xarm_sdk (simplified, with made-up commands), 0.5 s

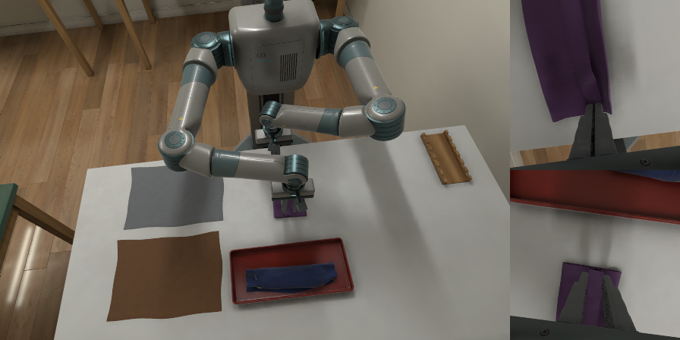R 600 -25 915, 0 -3 -100, -3 -100 3, 24. L 365 -37 880, 0 5 -100, -3 -100 -5, 2. Base. Camera 1036 -133 1934, -51 1 -86, 11 99 -6
right.set_servo_cartesian([600.0, -25.2, 915.5, 178.3, 0.0, -1.8])
right.set_gripper_position(156)
left.set_servo_cartesian([365.5, -37.5, 880.2, -177.0, 0.3, -1.9])
left.set_gripper_position(12)
base.move(0.0, 0.0, 0.0)

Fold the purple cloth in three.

right.set_servo_cartesian([600.0, -25.4, 915.4, 178.3, 0.0, -1.9])
left.set_servo_cartesian([365.2, -41.2, 880.8, -177.0, 0.3, -1.9])
left.set_gripper_position(31)
base.move(0.0, -0.1, 0.0)
